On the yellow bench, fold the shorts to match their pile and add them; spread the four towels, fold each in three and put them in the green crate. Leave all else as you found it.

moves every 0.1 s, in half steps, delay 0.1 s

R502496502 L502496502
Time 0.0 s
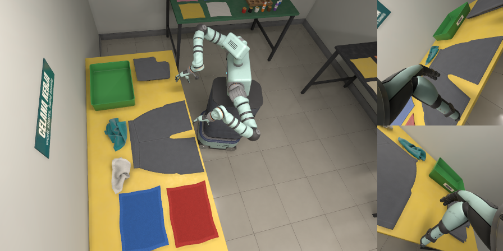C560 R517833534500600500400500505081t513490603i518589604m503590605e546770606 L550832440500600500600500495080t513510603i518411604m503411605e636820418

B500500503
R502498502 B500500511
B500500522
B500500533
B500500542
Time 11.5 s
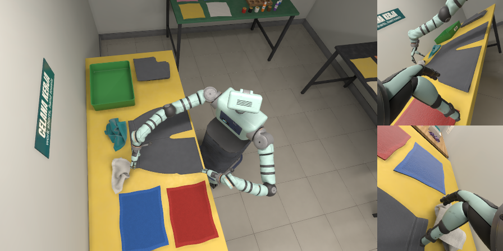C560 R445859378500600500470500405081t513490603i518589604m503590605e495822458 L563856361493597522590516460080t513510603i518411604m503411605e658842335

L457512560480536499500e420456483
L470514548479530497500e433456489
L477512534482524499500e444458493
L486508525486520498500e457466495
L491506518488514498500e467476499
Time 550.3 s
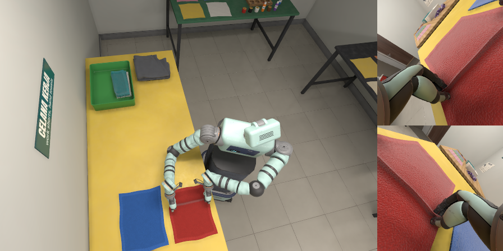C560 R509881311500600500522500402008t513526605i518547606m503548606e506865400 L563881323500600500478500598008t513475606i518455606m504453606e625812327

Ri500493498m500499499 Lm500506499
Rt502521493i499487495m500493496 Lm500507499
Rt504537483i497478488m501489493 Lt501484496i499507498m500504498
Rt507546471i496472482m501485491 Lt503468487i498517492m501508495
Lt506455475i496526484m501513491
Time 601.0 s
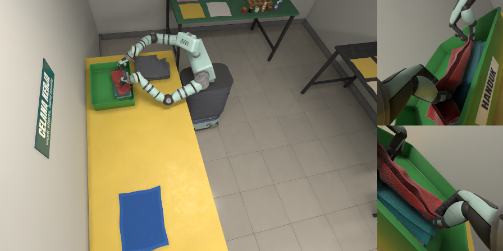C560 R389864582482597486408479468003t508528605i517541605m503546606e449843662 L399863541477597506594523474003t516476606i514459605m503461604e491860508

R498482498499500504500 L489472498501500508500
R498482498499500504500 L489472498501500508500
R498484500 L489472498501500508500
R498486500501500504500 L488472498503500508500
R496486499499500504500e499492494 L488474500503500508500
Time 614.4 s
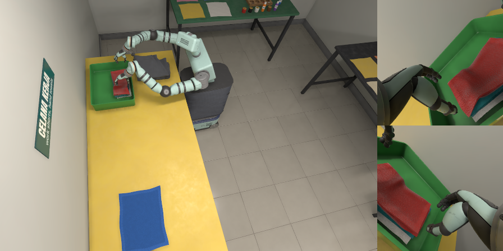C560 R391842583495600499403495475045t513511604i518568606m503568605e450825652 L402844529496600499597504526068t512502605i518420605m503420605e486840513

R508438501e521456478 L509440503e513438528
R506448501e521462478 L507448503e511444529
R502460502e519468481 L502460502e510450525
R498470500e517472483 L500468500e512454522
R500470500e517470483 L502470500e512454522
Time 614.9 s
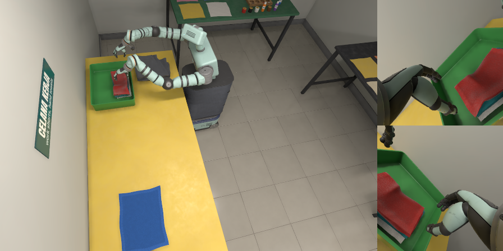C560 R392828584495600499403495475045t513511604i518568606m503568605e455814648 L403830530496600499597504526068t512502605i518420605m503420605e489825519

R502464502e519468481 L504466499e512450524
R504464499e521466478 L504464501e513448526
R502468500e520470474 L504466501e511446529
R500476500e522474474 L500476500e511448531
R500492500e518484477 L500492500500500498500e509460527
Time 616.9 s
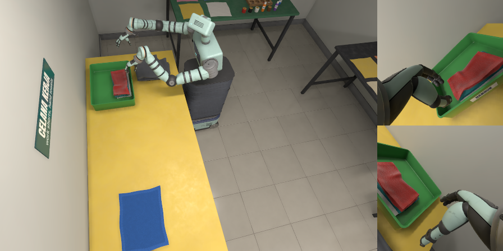C560 R397823610496600499408496460081t513490603i518589604m503589605e462814668 L421825545496600499594504534035t513484604i518437605m503434605e497828530

R520506570502488498500 L556504543499494496500e506516499
R520504570500490498500 L556504543499494496500e504512499
R518504570500490498500 L556506541502494498500e503508493
R518504570502488498500 L556502541502494498500e503484467
R520506570502488498500 L556502541502494498500e500448439
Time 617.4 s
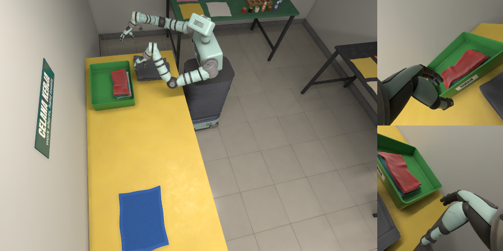C560 R401825631498600499413497450081t513490603i518589604m503589605e467818686 L435827557497600499592503539043t512489605i518432605m503433605e498834530

R520506568502488500500 L557502539502494498500e499426435
R520506568502488500500 L559504539502494498500e500418449
R518506570500488498500 L557504539501494496500e499416468
R518506570500488498500 L557502539501494496500e499416484
R518506570502490498500 L556502541502492498500e499418496
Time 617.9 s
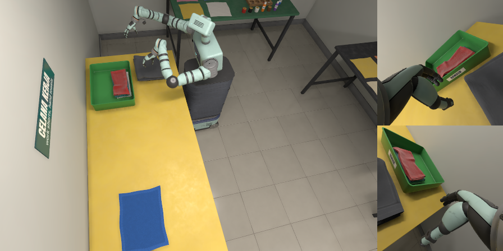C560 R405828650498600499420498440081t513490603i518589604m503589605e475821701 L450829568498600499589502545043t512489605i518432605m503433605e499814515

R520504570502490498500 L555504539502492498500e499420508
R520506570502488498500 L557504537501494496500e502422512
R516504560502490500500 L550502532502494498500e503428520
R514502546500492500500 L537500526e503446520
R509500529 L525500514502498498500e502470514
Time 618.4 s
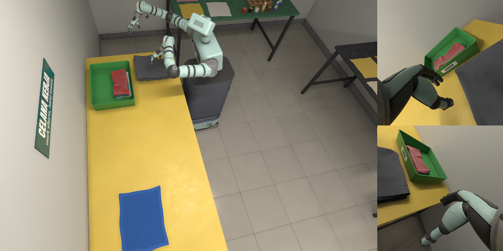C560 R410831669499600499426499432081t513490603i518589604m503589605e484822711 L464831579498600499586502550043t512489605i518432605m503433605e499791517

L513498504
R504496497502500500500
hold
hold
hold
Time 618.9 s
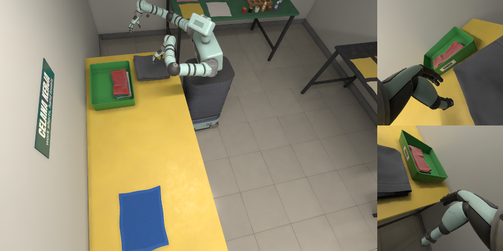C560 R410831671500600500427500431081t513490603i518589604m503589605e485822713 L466831580500600500586500551043t512489605i518432605m503433605e500787519

hold
hold
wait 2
B501505504
B502514510
B502523517
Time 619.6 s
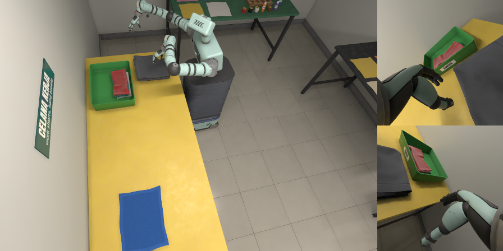C560 R410831671500600499428499431081t513490603i518589604m503589605e485822711 L466831580500600499586501551043t512489605i518432605m503433605e500787518

L504498487 B503532524
B504541531
B504549536
B504555541
B505560545
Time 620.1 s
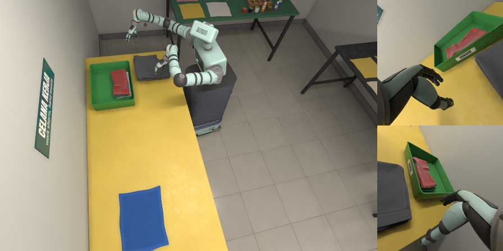C560 R408831634500600500435500424081t513490603i518589604m503589605e479821683 L473831549500600500580500560043t512489605i518432605m503433605e514787491

B505563547
B505565549
B504567550
B504566549
B505563548
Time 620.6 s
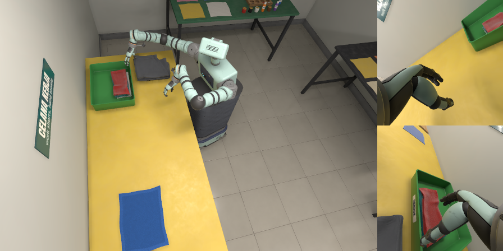C560 R415831568500600500450500413081t513490603i518589604m503589605e475821629 L494831497500600500568500573043t512489605i518432605m503433605e545787448

B505560545
B504556541
B504549537
B504542532
B503534525
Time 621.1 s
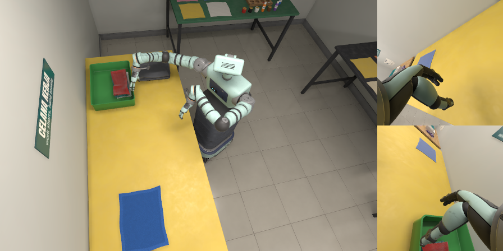C560 R432831510500600500465500406081t513490603i518589604m503589605e481821581 L522831453500600500555500584043t512489605i518432605m503433605e579787414

B502525518
B502515512
B501506506
B504503505
B512507511
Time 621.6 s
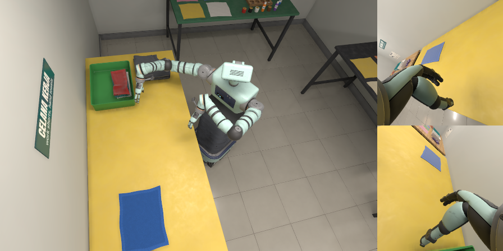C560 R441831489500600500471500404081t513490603i518589604m503589605e485821563 L535831438499600500549500587043t512489605i518432605m503433605e594787402

B521513519
B528519528
B535525536
B541529542
B546532546
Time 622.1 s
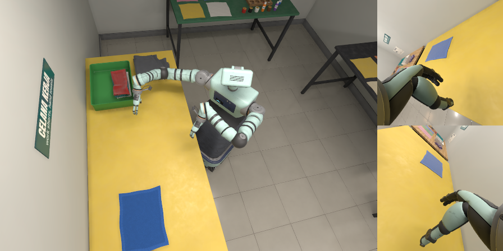C560 R441831459500600500480500402081t513490603i518589604m503589605e479822536 L539831417500600500541500591043t512489605i518432605m503433605e602788385

B550535550
B552537553
B553538554
B553538554
B552537553
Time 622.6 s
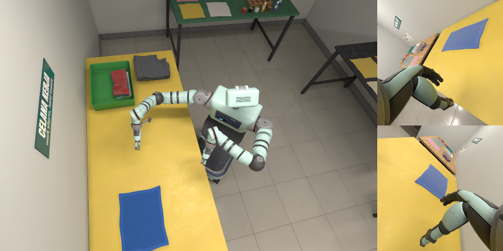C560 R451831393500600500499500400081t513490603i518589604m503589605e474821475 L556831370500600500523500597043t512489605i518432605m503433605e624787352

B549536551
B545532546
B540528540
B534524534
B526519527
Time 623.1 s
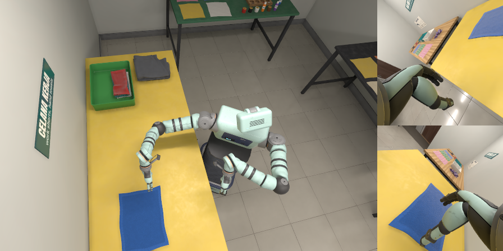C560 R474831332500600500518500402081t513490603i518589604m503589605e480821418 L581831329500600500504500600043t512489605i518432605m503433605e651786325

B519513520
B511507511
hold
hold
hold
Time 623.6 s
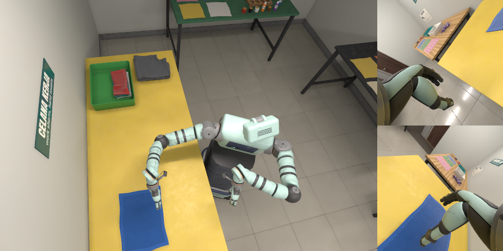C560 R485831313500600500524500403081t513490603i518589604m503589605e485821399 L592831316500600500498500600043t512489605i518432605m503433605e661786317

hold
hold
hold
hold
hold
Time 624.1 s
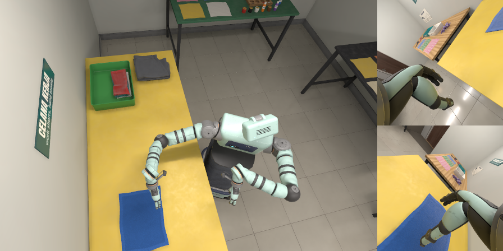C560 R485831313500600500524500403081t513490603i518589604m503589605e485822399 L591831317500600500498500600043t512489605i518432605m503433605e661787317

hold
hold
hold
hold
hold
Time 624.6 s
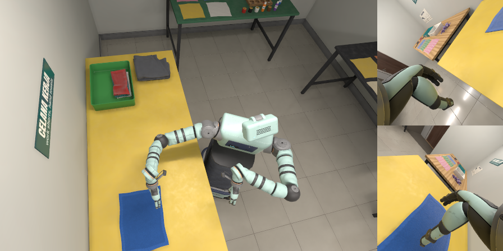C560 R484831313500600500524500403081t513490603i518589604m503589605e485822399 L591831317500600500498500600043t512489605i518432605m503433605e661787317

hold
hold
hold
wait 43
Re498490500
R504496501e491460518
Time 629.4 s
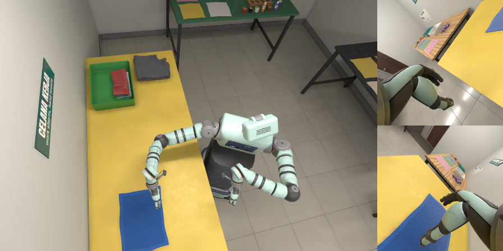C560 R484831313500600500524500403081t513490603i518589604m503589605e485822399 L591831317500600500498500600043t512489605i518432605m503433605e661787317

Re490444522
Re493442519
Re496444515
Re500446510
Re501452508
